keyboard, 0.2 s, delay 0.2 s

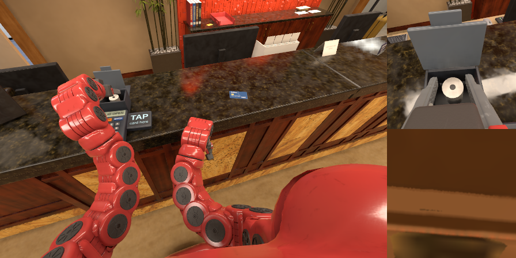R 33 713 395, 0 100 0, 96 0 29, 80. L -338 427 542, -12 63 76, 99 0 16, 46. Camera 1700, 0 77 63, 100 0 0

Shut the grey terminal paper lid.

L> d1 r6 s2 i1 x7
